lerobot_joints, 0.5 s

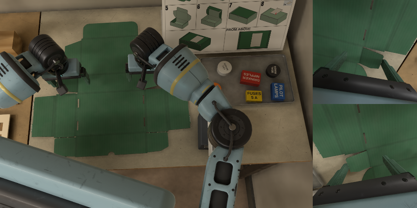R joints 129 22 -94 66 -83 89 -137, 638 -149 43, 0 4 -100, -2 100 4, 101. L joints 128 17 -92 65 -84 90 -130, 631 103 43, 1 -3 -100, -3 100 -3, 101. Torso joints 326. Base. Camera 213 -177 978, 33 0 -94, -4 -100 -1
{"right_j1.pos": 128.6, "right_j2.pos": 22.0, "right_j3.pos": -93.5, "right_j4.pos": 66.0, "right_j5.pos": -82.6, "right_j6.pos": 89.5, "right_j7.pos": -137.4, "right_grip.pos": 92, "left_j1.pos": 127.8, "left_j2.pos": 16.7, "left_j3.pos": -91.9, "left_j4.pos": 65.2, "left_j5.pos": -84.5, "left_j6.pos": 90.1, "left_j7.pos": -129.9, "left_grip.pos": 92, "t1.pos": 326.4, "forward.pos": 0.0, "left.pos": 0.0, "turn_left.pos": 0.0}

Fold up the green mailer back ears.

{"right_j1.pos": 127.9, "right_j2.pos": 23.8, "right_j3.pos": -93.0, "right_j4.pos": 66.9, "right_j5.pos": -82.6, "right_j6.pos": 88.9, "right_j7.pos": -138.5, "right_grip.pos": 91, "left_j1.pos": 127.9, "left_j2.pos": 18.9, "left_j3.pos": -92.8, "left_j4.pos": 67.0, "left_j5.pos": -83.4, "left_j6.pos": 88.8, "left_j7.pos": -130.6, "left_grip.pos": 91, "t1.pos": 326.9, "forward.pos": 0.0, "left.pos": 0.0, "turn_left.pos": 0.0}
